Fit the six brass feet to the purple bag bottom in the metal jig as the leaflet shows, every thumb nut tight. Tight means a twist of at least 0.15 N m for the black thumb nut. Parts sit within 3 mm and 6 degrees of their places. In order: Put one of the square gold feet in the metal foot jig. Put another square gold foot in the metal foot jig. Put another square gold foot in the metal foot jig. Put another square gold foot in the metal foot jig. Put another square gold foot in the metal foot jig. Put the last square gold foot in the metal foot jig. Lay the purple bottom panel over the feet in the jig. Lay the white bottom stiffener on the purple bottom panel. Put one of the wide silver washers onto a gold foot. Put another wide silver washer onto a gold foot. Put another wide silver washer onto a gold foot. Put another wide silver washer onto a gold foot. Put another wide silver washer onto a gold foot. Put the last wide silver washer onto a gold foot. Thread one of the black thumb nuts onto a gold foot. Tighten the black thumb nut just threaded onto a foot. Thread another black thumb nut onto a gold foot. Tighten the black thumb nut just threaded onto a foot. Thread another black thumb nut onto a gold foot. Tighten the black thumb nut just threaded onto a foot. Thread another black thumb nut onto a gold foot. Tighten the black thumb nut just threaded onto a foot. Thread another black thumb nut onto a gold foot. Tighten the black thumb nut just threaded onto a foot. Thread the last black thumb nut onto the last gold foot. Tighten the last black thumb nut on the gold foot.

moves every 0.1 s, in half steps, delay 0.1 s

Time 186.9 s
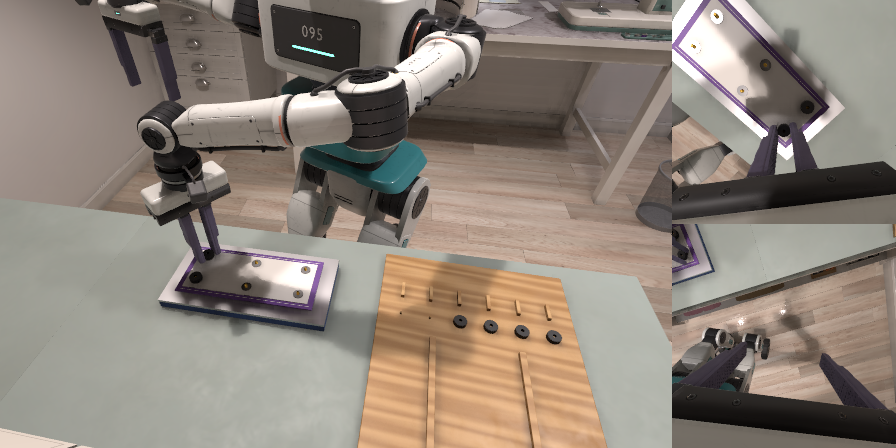C542 R401591460500600500418500557128e383550527 L440636378500600500427500432021e513555365

hold
hold
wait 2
L500500500500546500500
L500500500500592500500
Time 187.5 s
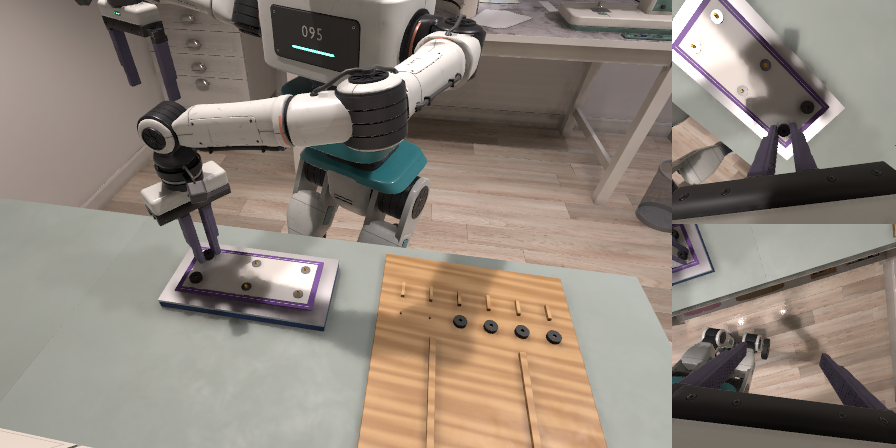C542 R401591460500600500418500557128e383550527 L441636378500600500423500436021e513556365

L500500500500606500500
L500500500500608500500
L500500498500610500500
L500500498502608502500
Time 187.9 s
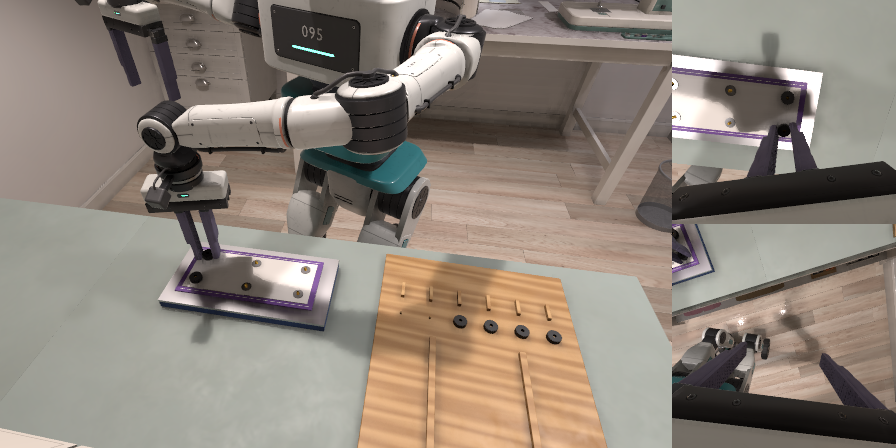C542 R401591460500600500418500557128e383550527 L441636378501600500401501512021e513557365

L498500498502608502500
L498500500500608500500
L498500500498608502500
L498500500500610502500
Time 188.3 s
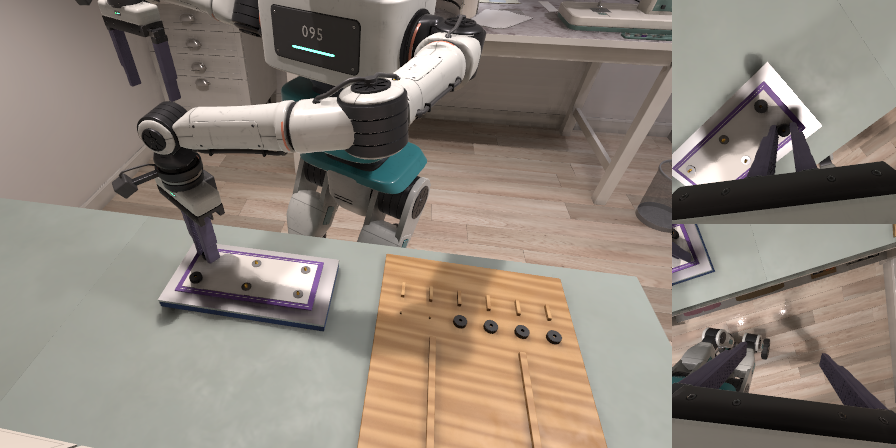C542 R401591460500600500418500557128e383550527 L441636378501600500442500582021e513558364

L498500500500610502500
L498500500500608502500
L498500500500608502500
L498500500500608500500
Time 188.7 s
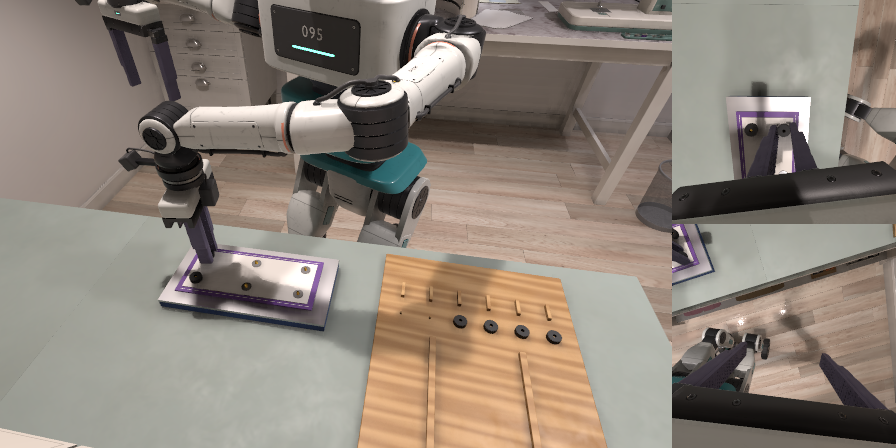C542 R401591460500600500418500557128e383550527 L441636378500600500522500598021e514559364

L498500500500610500500
L498500500500610500500
L498500500502608502500
L498500502502608502500
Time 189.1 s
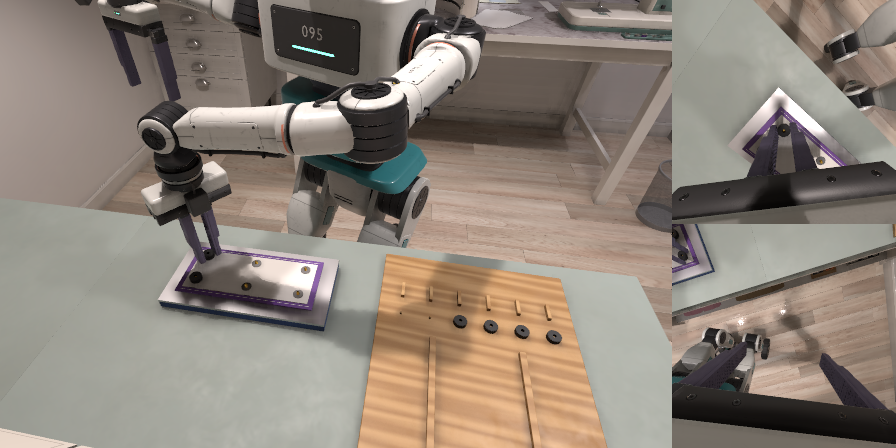C542 R401591460500600500418500557128e383550527 L441636378501600500582500557021e514559364

L498500502500608500500
L498500502500610500500
L498500502502610500500
L498500502502608502500
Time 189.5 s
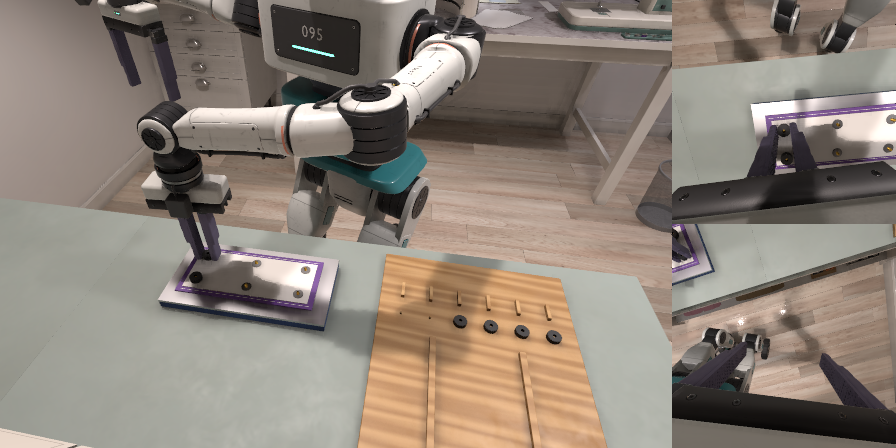C542 R401591460500600500418500557128e383550527 L441636378501600500595499468021e514560364

L498500502500608502500
L500500502500608500500
L500500502500610500500
L500500502502602500510
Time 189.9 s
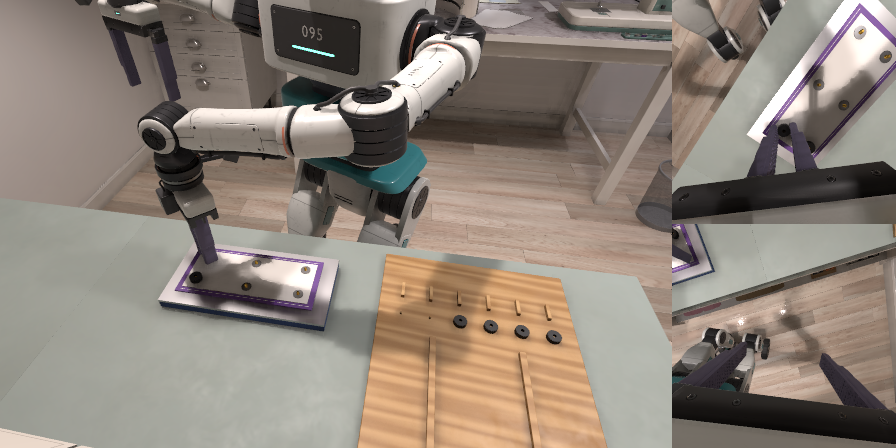C542 R401591460500600500418500557128e383550527 L441636378500600500549499413021e514561364

L500500500502562500508
hold
L500500500500502500500
hold
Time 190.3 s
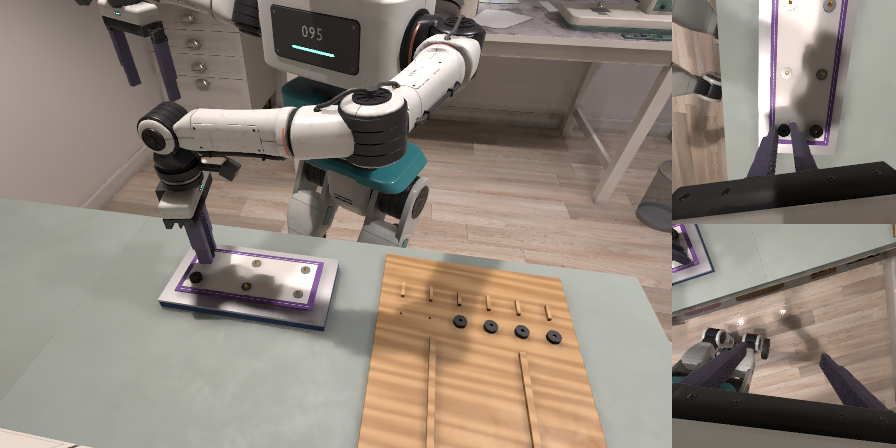C542 R401591460500600500418500557128e383550527 L441636378500600500502500400021e514561364

hold
hold
L500500500
L500500500500492500500
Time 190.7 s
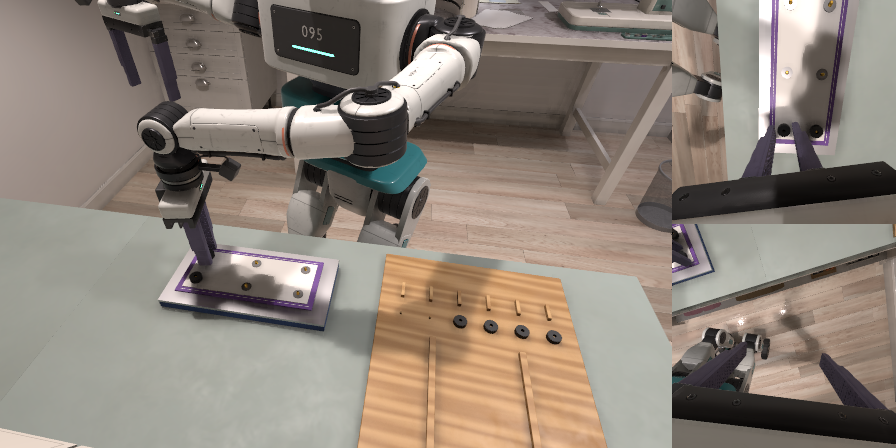C542 R401591460500600500418500557128e383550527 L440636378500600500502500400029e514561364

L500500500500454500500e498490500
L500500500500414500500
L500500500500396500500
L502500500500392500500
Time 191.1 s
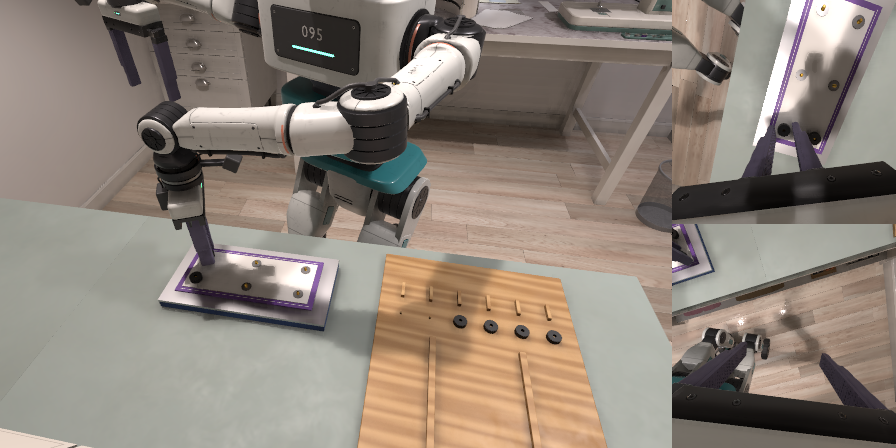C542 R401591460500600500418500557128e383550527 L440636378500600500536500407029e514559364

L500500500500390500500
L500500500500390500500
L500500500500392500500
L500500500500392500500
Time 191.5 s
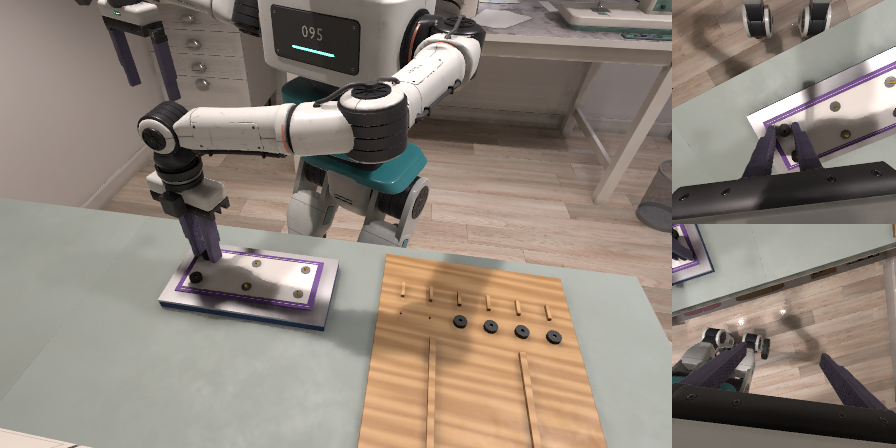C542 R401591460500600500418500557128e383550527 L440636378500600500594500465029e514559364

L500500500500392500500
L500500500500392500500
L500500500500392500500
L500500500500392500500
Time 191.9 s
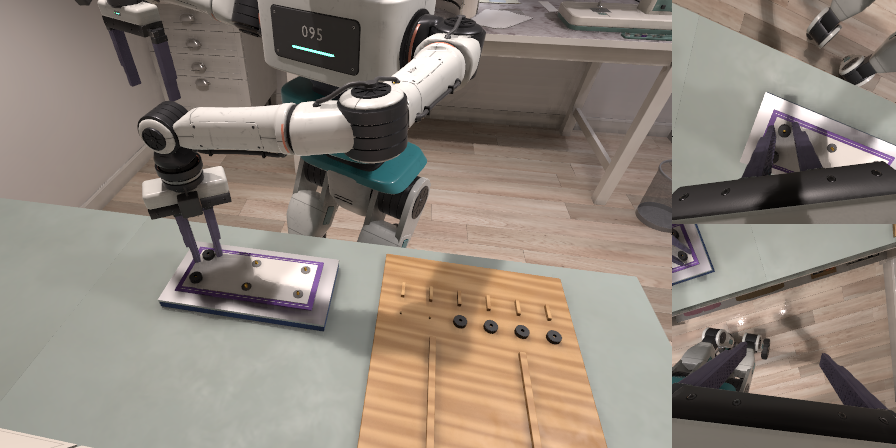C542 R401591460500600500418500557128e383550527 L441636378500600500584500555029e514559364

L500500500500392500500
L500500500500390500500
L500500500500390500500
L500500500500392500500
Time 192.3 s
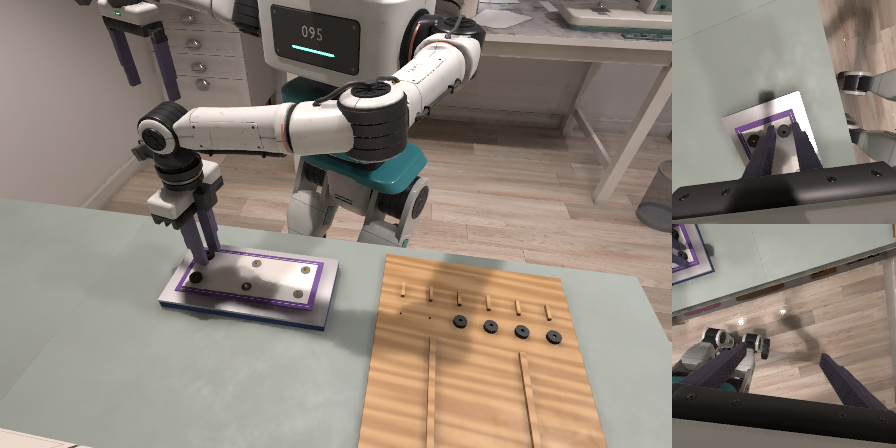C542 R401591460500600500418500557128e383550527 L441636378500600500525500597029e514559364

L500500500500392500500e500492500
L500500500500392500500
L500500500498392500500
L500500500498392500500
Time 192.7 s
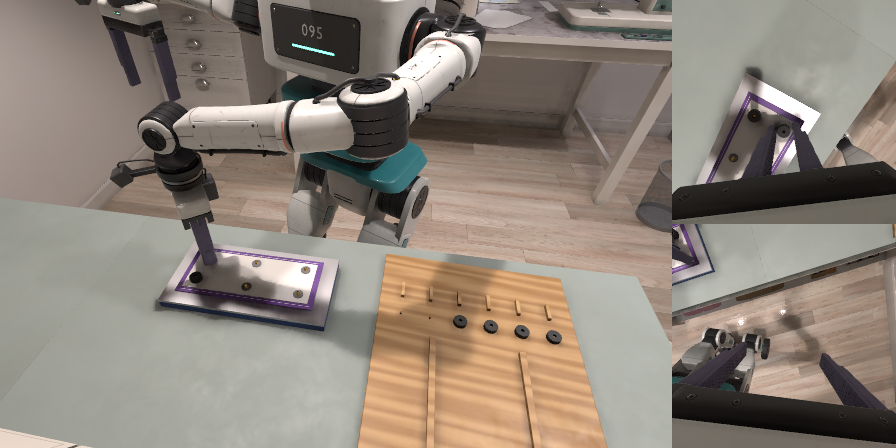C542 R401590460500600500418500557128e383550527 L441636378500600500445500584029e514558364

L498500500500392500500
L500500500500392500500
L502500500500392500500
L500500500500392500500e498490502
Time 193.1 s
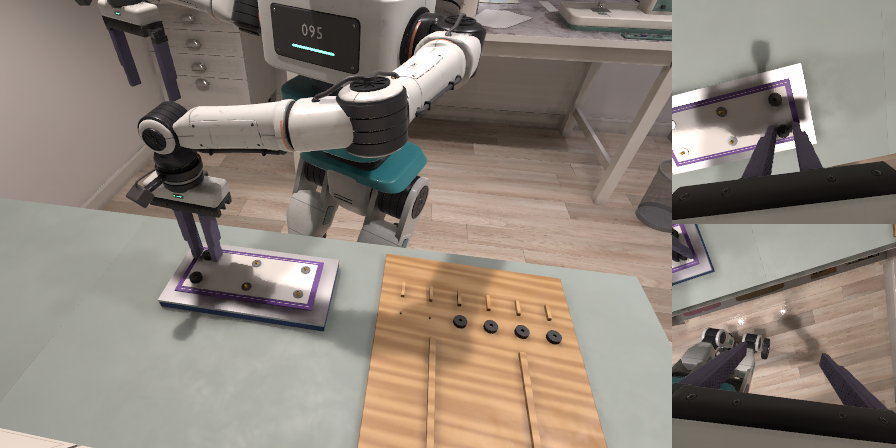C542 R401591460500600500418500557128e383550527 L440636378500600500400500506029e514557364

L500500500500390500500
L500500500500398500471
L500498500500438500500
L500500500500480500500
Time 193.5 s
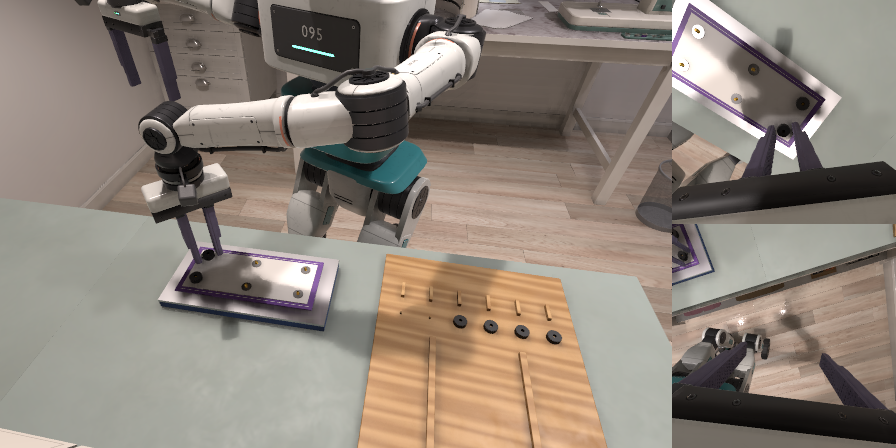C542 R401591460500600500418500557128e383550527 L441636378500600500424500435029e513555365

hold
hold
hold
hold
